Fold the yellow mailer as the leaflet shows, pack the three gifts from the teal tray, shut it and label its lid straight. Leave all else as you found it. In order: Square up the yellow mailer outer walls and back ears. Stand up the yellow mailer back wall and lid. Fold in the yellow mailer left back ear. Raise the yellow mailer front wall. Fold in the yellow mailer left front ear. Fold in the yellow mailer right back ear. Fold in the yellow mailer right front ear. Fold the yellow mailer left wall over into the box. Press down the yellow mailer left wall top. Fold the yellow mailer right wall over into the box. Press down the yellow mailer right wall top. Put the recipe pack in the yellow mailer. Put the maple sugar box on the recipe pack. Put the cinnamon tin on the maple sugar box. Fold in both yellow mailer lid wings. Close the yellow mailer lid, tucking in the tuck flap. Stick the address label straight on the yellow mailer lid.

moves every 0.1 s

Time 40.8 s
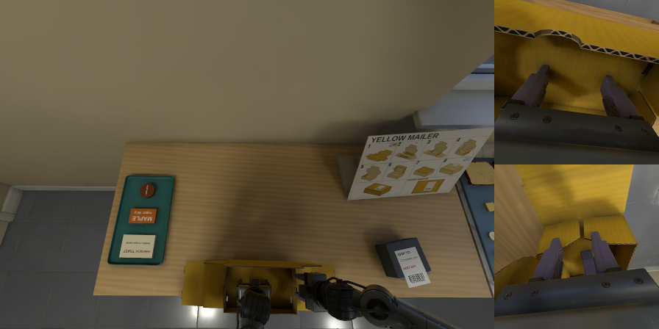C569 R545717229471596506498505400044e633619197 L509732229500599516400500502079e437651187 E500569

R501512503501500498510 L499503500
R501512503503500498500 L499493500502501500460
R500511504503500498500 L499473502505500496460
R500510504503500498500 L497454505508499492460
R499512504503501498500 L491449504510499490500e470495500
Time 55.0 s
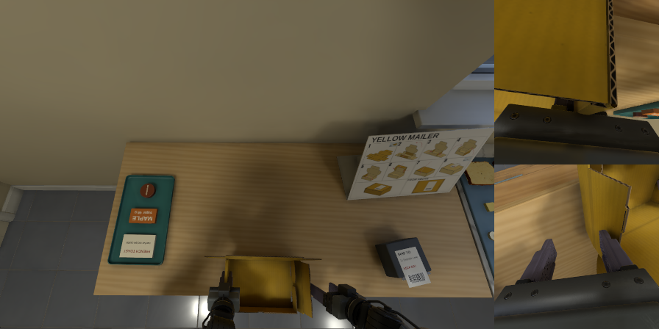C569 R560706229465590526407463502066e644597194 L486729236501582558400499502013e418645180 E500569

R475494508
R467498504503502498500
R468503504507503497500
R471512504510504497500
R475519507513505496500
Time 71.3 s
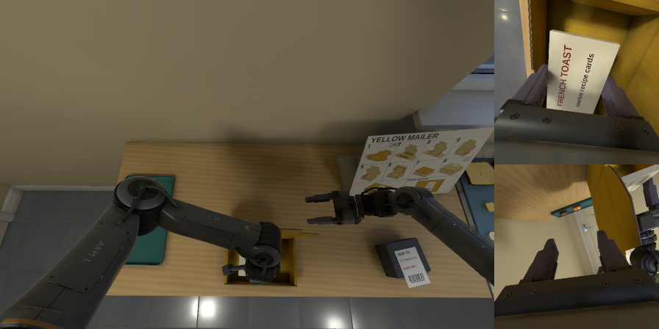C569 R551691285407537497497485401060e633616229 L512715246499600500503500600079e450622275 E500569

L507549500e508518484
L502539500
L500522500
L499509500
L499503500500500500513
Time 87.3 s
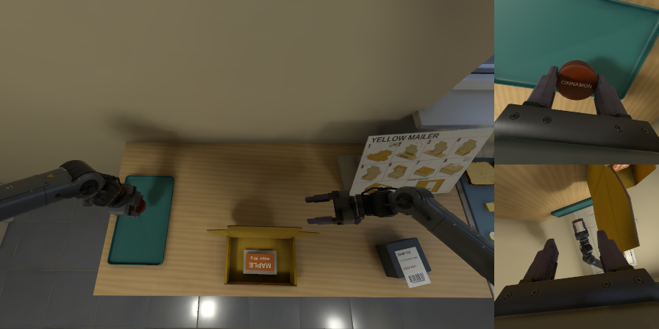C569 R551690285407537497497485401060e633616229 L406710291500600500503500600055e373586255 E500569

L514486455
L518490456
L520492456e490501480
L523494458e494505485
L527496460
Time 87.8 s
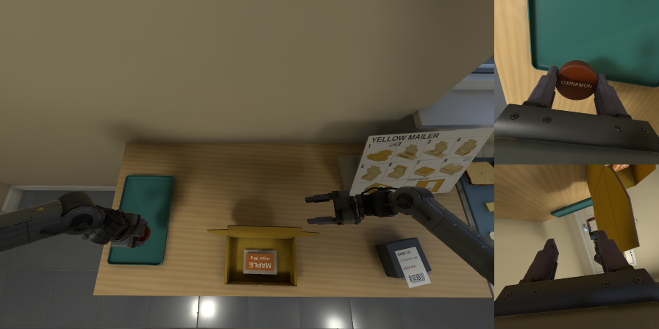C569 R551690285407537497497485401060e633616229 L415705269500600500503500600055e366585244 E500569

L532497464
L536498467
L539499471
L542500476
L545501482e530522535
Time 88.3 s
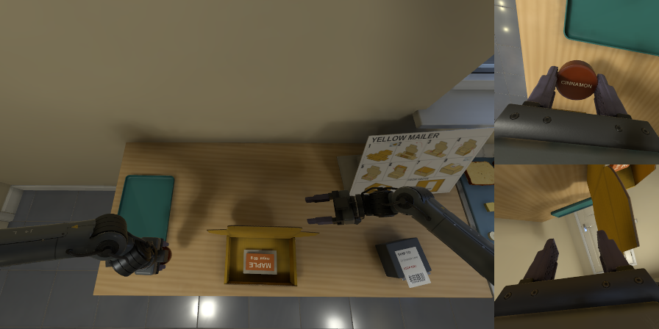C569 R551690285407537497497485401060e633616229 L438704251500600500503500600055e371593250 E500569

L547501486
L548500491
L549500495
L550500498
L551498499e560518532
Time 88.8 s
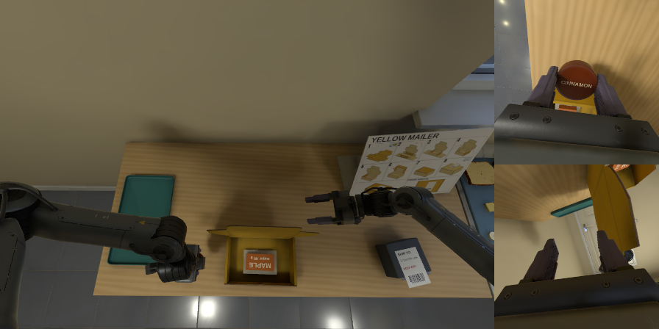C569 R551690285407537497497485401060e633616229 L465704247500600500503500600055e396607269 E500569

L552498499e564512531
L552497500e563510523
L552498498e560510515
L552500497e564500515
L552502498e565494513
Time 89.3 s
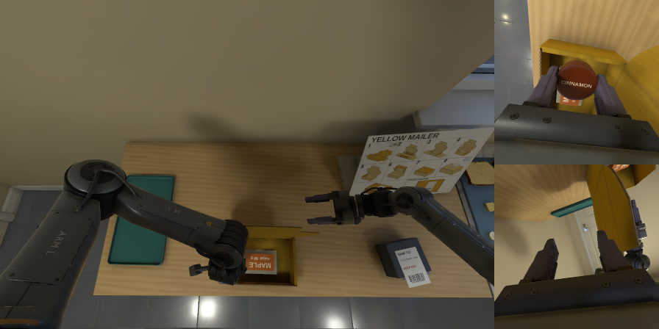C569 R551691285407537497497485401060e633616229 L494704246500600500503500600055e430611282 E500569

L551506500e556500503
L546516499e545511493
L540527499e536516487
L526538500e519523482
L512544501
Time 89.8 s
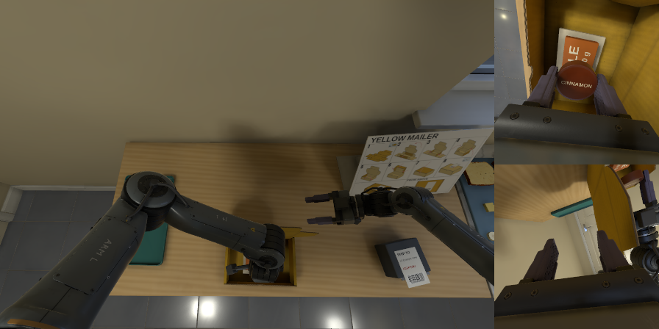C569 R552691286407538497497485401060e633616229 L514718246499600500503500600055e453617278 E500569

L502534501
L500518501
L500507501
L499502500500500500518
hold
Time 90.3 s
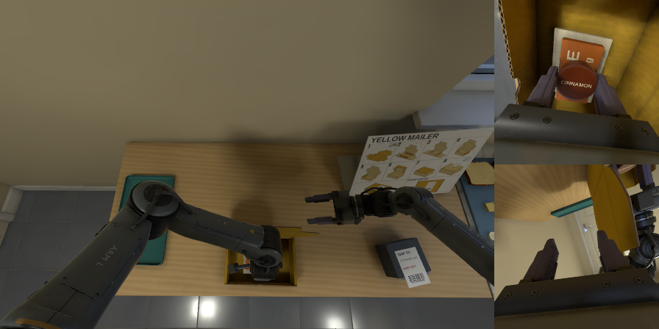C569 R551691286407537497497485401060e633616229 L515725246500600500503500600055e454622274 E500569

hold
hold
hold
hold
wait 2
L499478501500500497520
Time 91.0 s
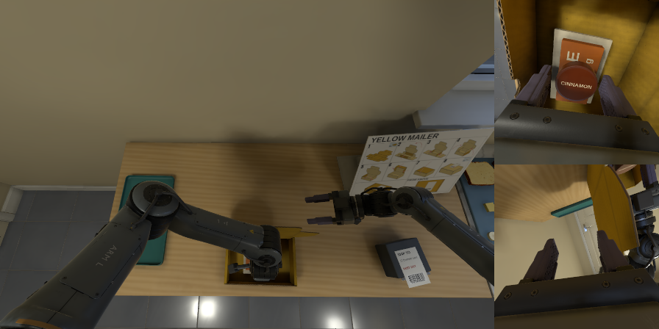C569 R551691285407537497497485401060e633616229 L514725246500600500503500600073e454622274 E500569

L498457502500500494500
L496449504500500493500e476478519
L497449502499500492500e478476517
L498449502499500492500
L498449502500500493500
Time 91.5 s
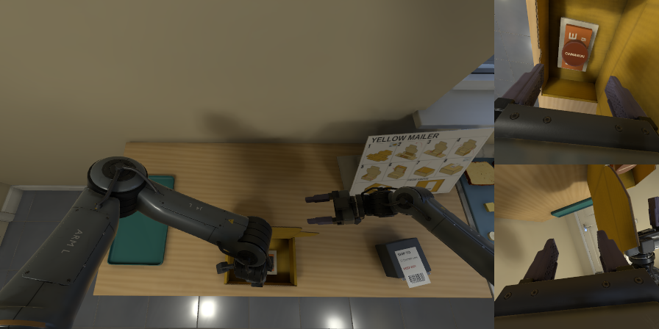C569 R551690286407537497497485401060e633616229 L513696248515599500503500600093e441610283 E500569

L498449501499499494500e487473513
L499449501498499495500e494460517
L499449505498500496500e495455517
L499450508498500496500e493449515
L499452513498500496500e485453511
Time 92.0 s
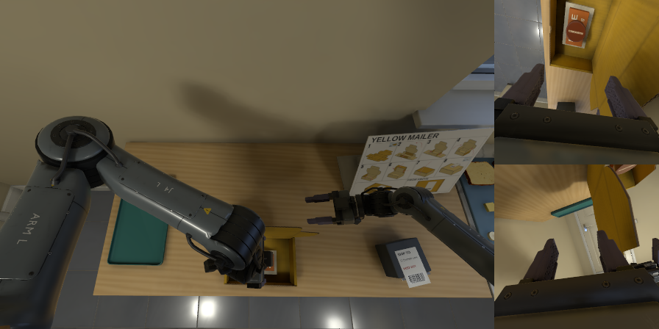C569 R551691285407537497497485401060e633616229 L512668251524597497502502600093e436589291 E500569

L500455520498500496500e477463505
L501467530497500496500e469477500
L503482539497500495500e468489496
L505506539498500495500e474512493
L507528534498500495500e483529491
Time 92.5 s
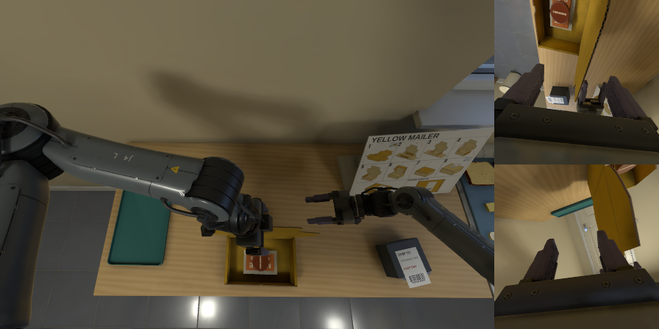C569 R551690286407537498497485401060e633616229 L514658267532595494503506600093e422580291 E500569

L507542523498500495500e489532491
L505544514499499496500
L503529507
L501511502500500499500
hold
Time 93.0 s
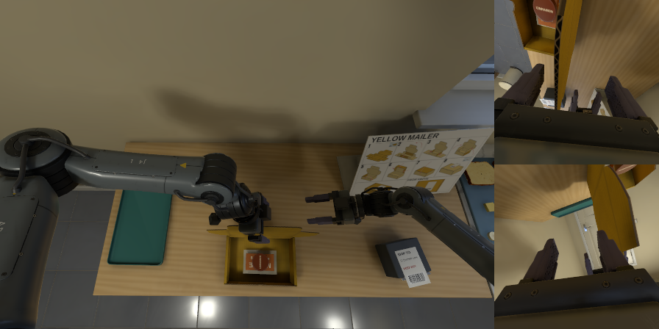C569 R551690286407537497497485401060e633616229 L516674274537593491503508600093e419592288 E500569

L499500499500500500460
L500500499500500500460
L500500500500500500460
hold
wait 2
L500500500500500500460
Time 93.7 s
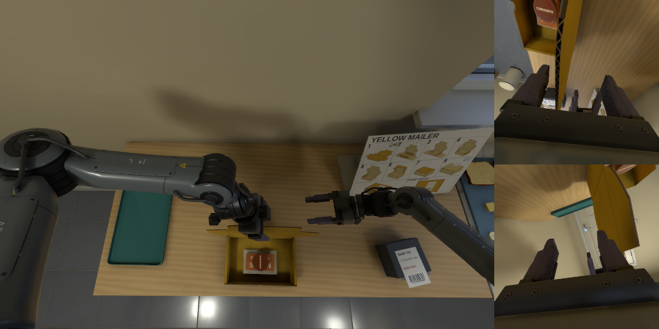C569 R551690286407537497497485401060e633616229 L516674274537592491503508600072e419592288 E500569

L500500500500500500460
L500500500500500500460
L500500500500500500460
L500500500500500500460
L500500500500500500464
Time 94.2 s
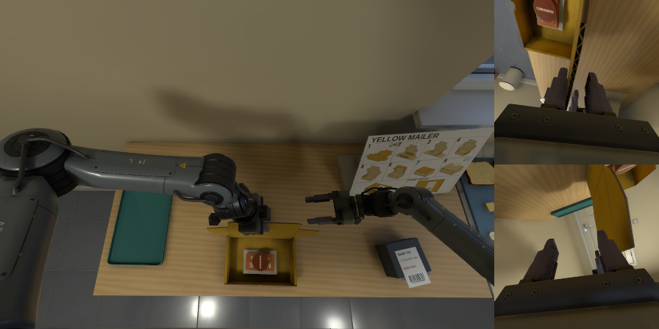C569 R551690285407537497497485401060e633616229 L516674274537592491503508600029e419592288 E500569

hold
hold
hold
L500502501
L500503501
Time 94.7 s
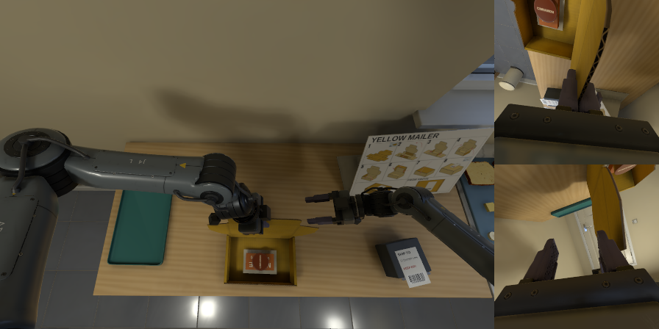C569 R551690286407537497497485401060e633616229 L516674274537592491503508600006e419592287 E500569

hold
hold
L500503499
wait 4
R503498483
R504495466
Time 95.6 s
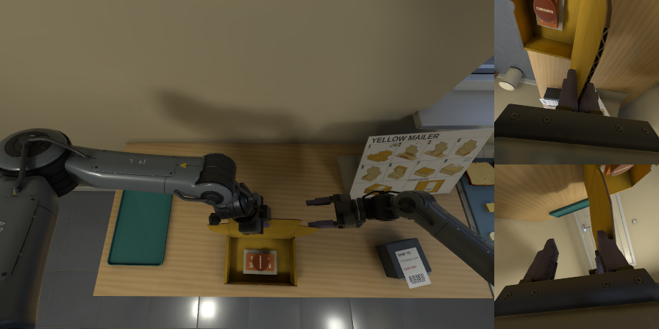C569 R552690283407537498497485401060e634615226 L516674274537592491503508600006e419592287 E500569

R495495461
R481495467 L500503501501499500500
R469496477
R464498488
R465500502
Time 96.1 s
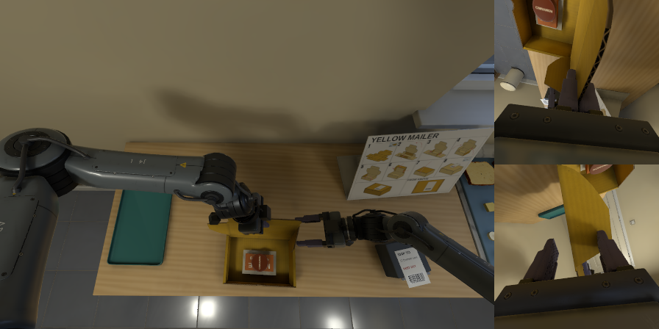C569 R539688269407538497497485401060e637614218 L516674274537592491504508600006e419592288 E500569

R470501512500499501460
R482500510500500500460
R492500501500500500460
R497500496
R497500497
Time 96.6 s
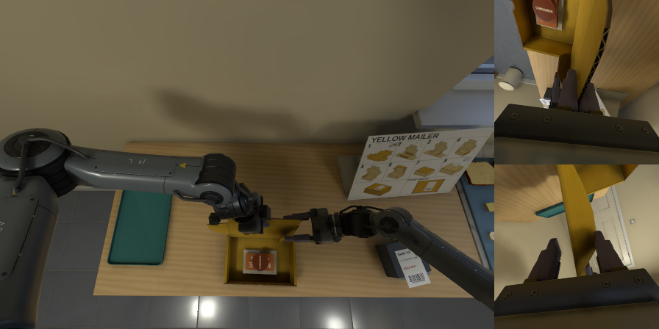C569 R532688271407537497497485401045e633619221 L516674274537592492503508600006e419592287 E500569

R498500497500500500460
R499500498500500500462 L500503499500500500540
R500500499 L500503498500500500540
L500503500500499500540
R499499500 L500503501500498500540
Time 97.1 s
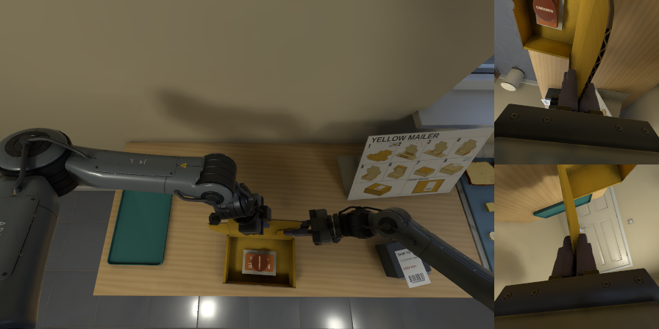C569 R532688270407537495499485401009e632619221 L516674274537592491504508600006e419592288 E500569

R499499500500502499500 L500503501500498500540
L500501500500499500539
L500500500
hold
hold
hold
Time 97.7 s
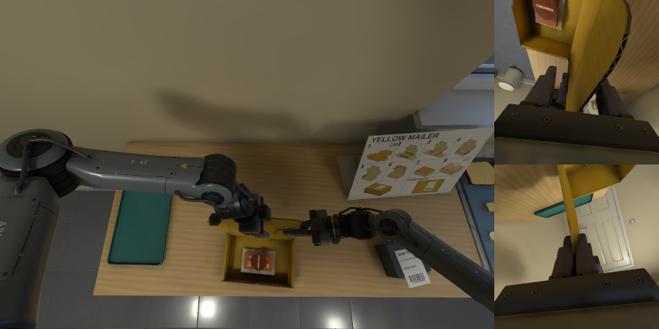C569 R532688270407537497498485401008e633619220 L516675274537593491503508600060e419592287 E500569

L497499500
L479496502500500499500
L460493504500500497500
L455493506499499492500
L459493508498498486500
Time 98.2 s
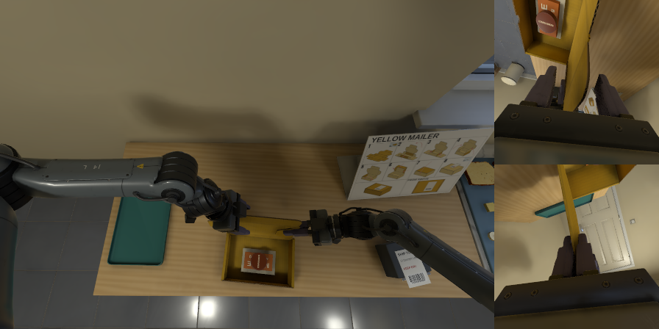C569 R532688270407537497497485401008e633619220 L500672276545589491502509600060e401591280 E500569

R500501500 L462494510498498484500e437496455
L462494514498498483500e447494454
L464497517498498482500e457495456
L464501519498498482500
L469508522498498483500
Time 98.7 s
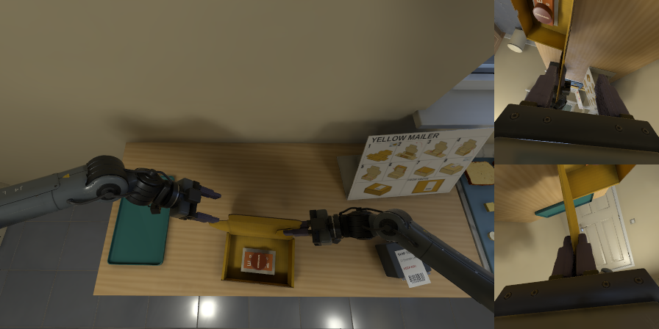C569 R532688270407537497497485401008e633619220 L480671285571569490502512599060e374589257 E500569

L475516523498498483500
L488526516498498483500
R500500500 L500534506498498483500
L511536495498498483500
L514533487498497484500
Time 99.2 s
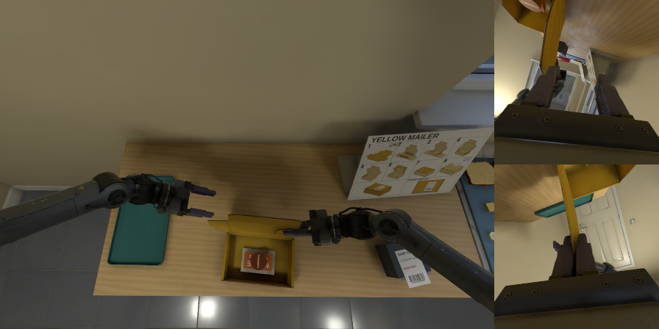C569 R532688270407537497497485401008e633619220 L477685290589545490503515599060e376601253 E500569

L507518475499498490500
L499502465
L504494464
L517494466e495499492
L530495475e504505502
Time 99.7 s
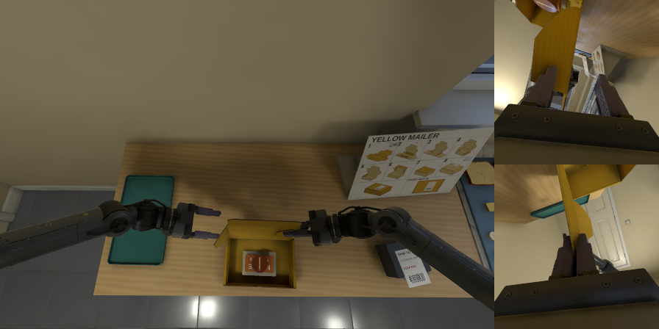C569 R531688269407536494501485401009e632619221 L481688274592538493502515599059e374605246 E500569

L536498486e511511509
L535500499
L531501509499500500460
L519500508500500500460
L508499501500500500460
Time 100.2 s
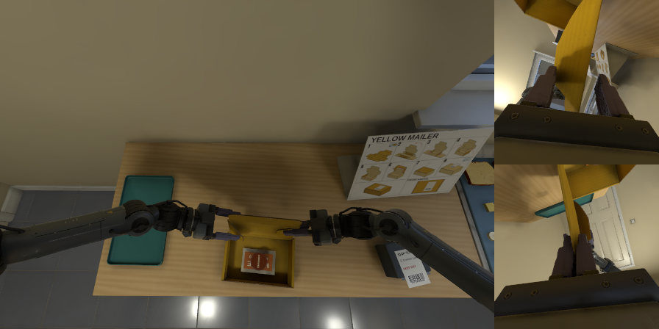C569 R532688270407537497497485401008e633619220 L497688273592537491503516599060e381611251 E500569

L502500497
L502500496
L503499496
L503499497
hold
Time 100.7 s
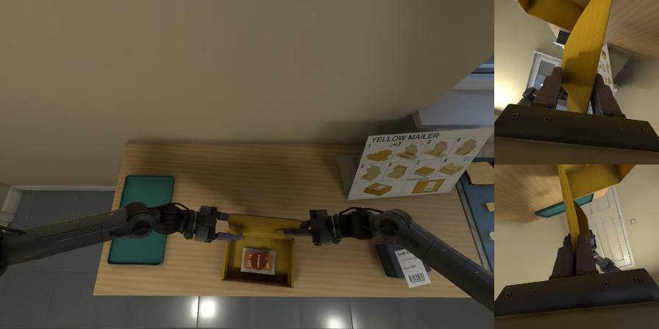C569 R532688270407537497497485401008e633619220 L499688271592537491503516599038e381611251 E500569

L500500500500500500460
L500500499500500500490
L501500499500500500490
L501499499500500500490
L501499498500500500491
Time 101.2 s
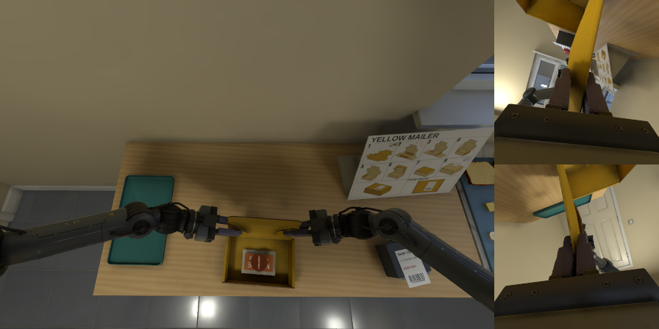C569 R532688270407537496499485401008e633619221 L498688271592537491503515599022e381611251 E500569

L500500499500500500490
L500500499500500500490
L501499499499500500494
L501500500499499500494
L501500499500499500494
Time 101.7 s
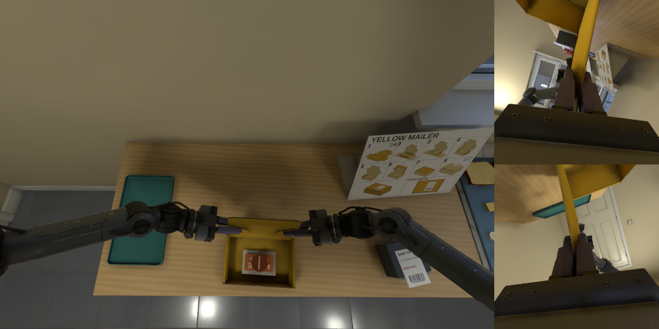C569 R532688270407537495499485401009e633619221 L498688272592537491503516599013e381611251 E500569

L500500498500500500494
L500499498500500500494
L500500502500498501495
L501500501500497501495
L501501500500497501495
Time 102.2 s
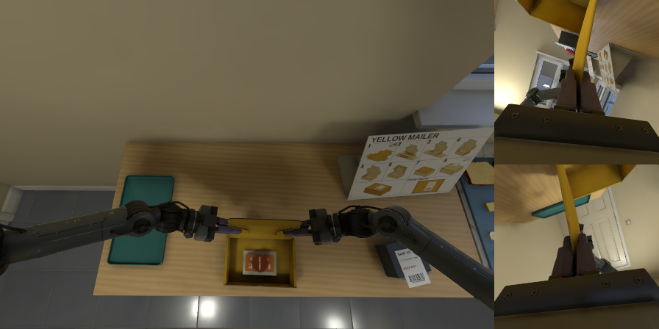C569 R532688270407537494501485401009e632619221 L498688271592537489505515599009e381611251 E500569

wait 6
R500501502500504499535
hold
hold
L500500501
hold
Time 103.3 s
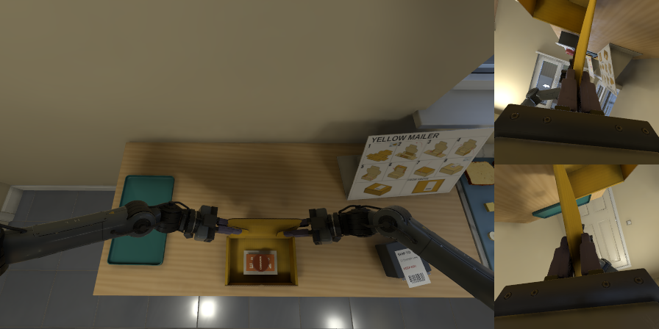C569 R532688270407537495500485401023e632619222 L498688271592537491504515599008e382611251 E500569

R499500500
hold
hold
hold
hold
R512496500
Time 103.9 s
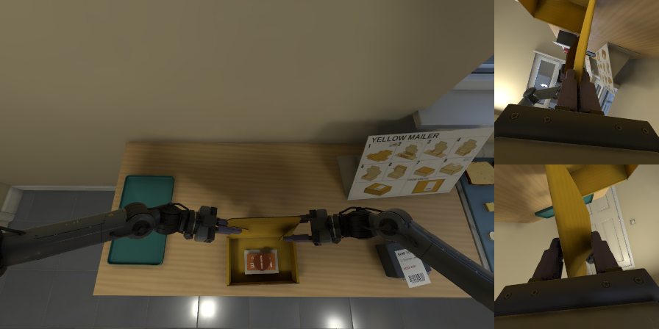C569 R532688270407538497497485401044e633619220 L498688271593537492503515599008e381611251 E500569

R532487501
R542482511500500497528
R535483525499498491500
R516483536498497486500
R498481540498497483500
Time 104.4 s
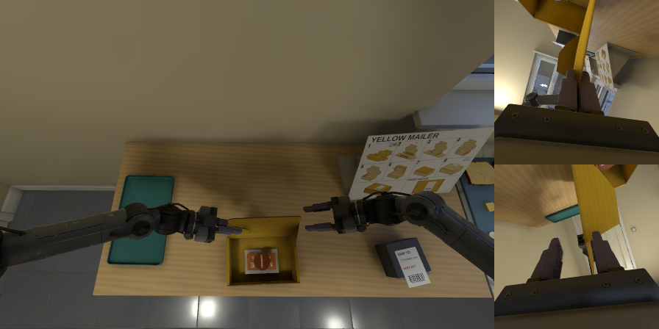C569 R548680280413549495497484401054e638609224 L499688271593537492503515599008e381611251 E500569

R481480535498496481500e486504541
R468482527499496481500
R459485517499496481500
R454488508498496481500
R452491504498497482500e458505554
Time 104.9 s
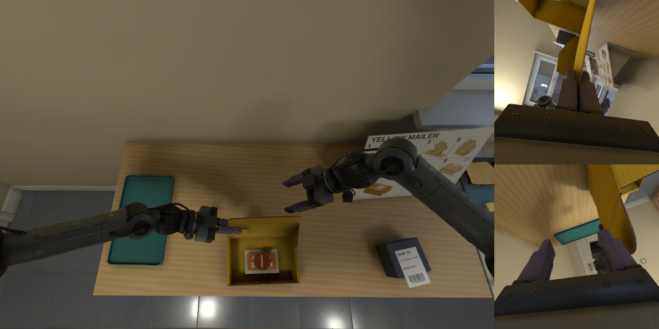C569 R530671292436576487498481402072e625614248 L499688271593537492503515599008e381612251 E500569

R451493500499497482500e455491559
R451497496499496481500e450480562
R452500492498496481500e442475559
R464500487498498486500e453475543
R483497482498499493500e480480521
